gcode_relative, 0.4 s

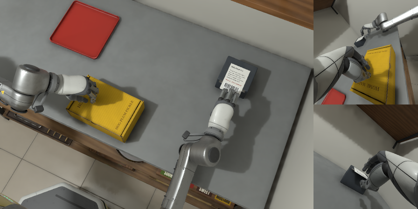R 737 -481 87, 78 -1 -63, 63 -2 78, 30, tips 15 28 134, 25 74 135, 7 74 136, -12 75 131. L 523 -50 120, 10 -15 -98, -55 81 -18, 6, tips 17 -39 134, 25 -62 135, 6 -61 136, -11 -61 132. Base. Camera 202 -469 1253, 33 16 -93, 42 -91 -1

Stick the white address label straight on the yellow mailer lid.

T1 G91 G1 X-0.3 Y0.0 Z0.2 A0.0 B0.0 C0.0 S30.3
T2 G91 G1 X19.4 Y18.6 Z-0.3 A2.3 B3.1 C-14.2 S0.0
T2 M100 (thumb) 1.4 -13.3 -3.9
T2 M100 (index) -1.5 6.6 -2.4
T2 M100 (middle) 0.0 4.2 -1.5
